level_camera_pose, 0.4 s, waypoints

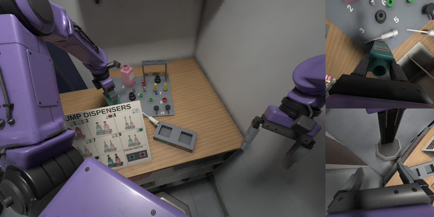R 274 388 135, -22 88 -42, -89 0 46, 94. L -262 555 487, 0 100 0, 66 0 -75, 55. Base. Head 28 54. Camera 699, 0 81 59, 100 0 0
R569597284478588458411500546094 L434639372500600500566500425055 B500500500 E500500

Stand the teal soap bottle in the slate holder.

R569597283478588458411500546094 L450620373500600500521500402044
